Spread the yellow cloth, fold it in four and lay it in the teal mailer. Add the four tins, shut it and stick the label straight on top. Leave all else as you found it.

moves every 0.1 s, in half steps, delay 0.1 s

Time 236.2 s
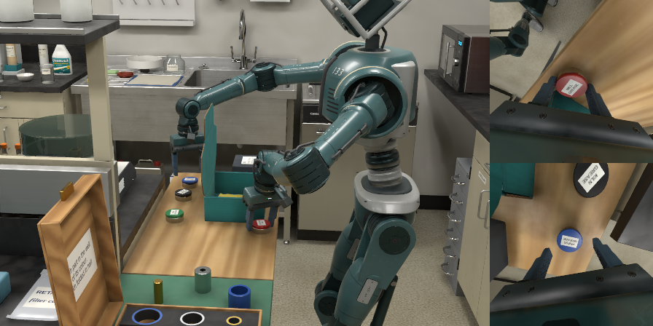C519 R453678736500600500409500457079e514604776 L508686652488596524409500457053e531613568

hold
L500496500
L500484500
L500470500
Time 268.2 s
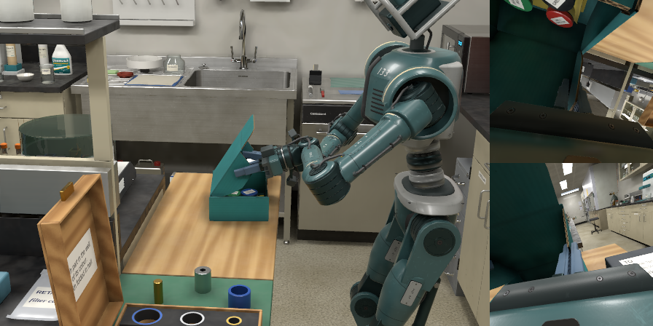C519 R497653715401489511511505599002e582652777 L491651669404530501500505400011e547630594

hold
hold
hold
L500502500499502498519
hold
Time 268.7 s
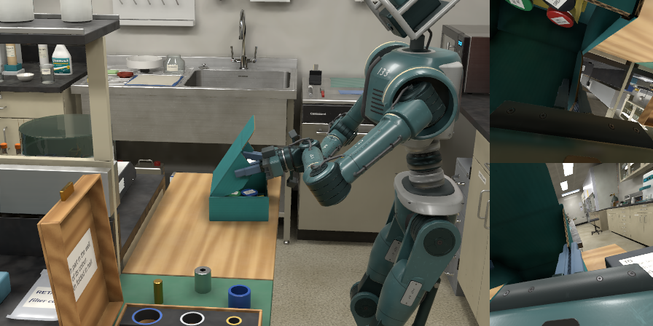C519 R497653715401489511511505599002e583652777 L491651669404529501500505400012e547630594

R498506501504502499500
hold
L508498500
L525492499
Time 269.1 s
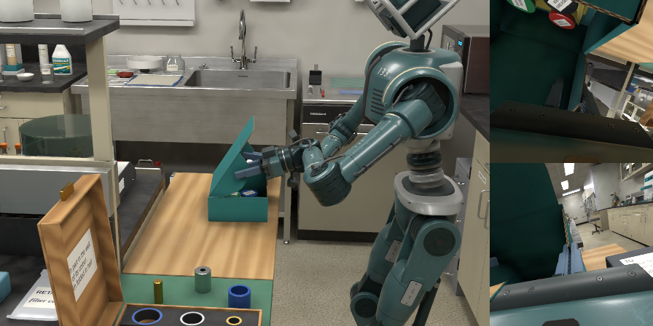C519 R497654714401489510510505599002e583652777 L491651669404529502499505400030e548630593

L543486497
L556482497e503506501
L552478498494506495539e498494494
L535474498488518487500e496472474
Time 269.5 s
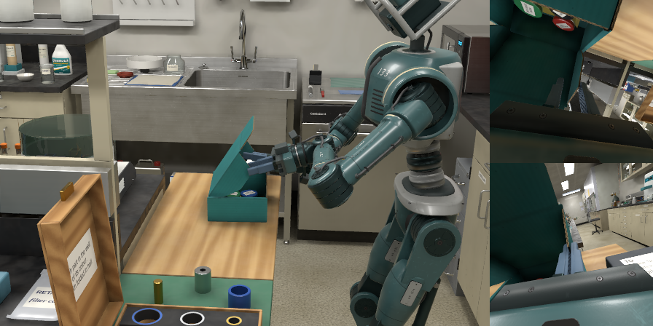C519 R497654714401489510510505599002e583652777 L502648669405530503499504400030e548631593

L518460492480530477500
L510442491474542470500
L506430492473546467500e500414439
L498428494473546467500e500410452
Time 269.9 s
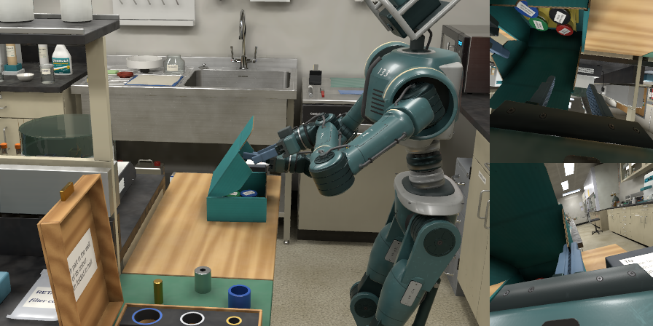C519 R497654714401489510510504599002e583652777 L506637668415549520473491404066e548620584

L491430499470548465500
L483432507470550463500
L476436522469554460500
L469446541466558458500
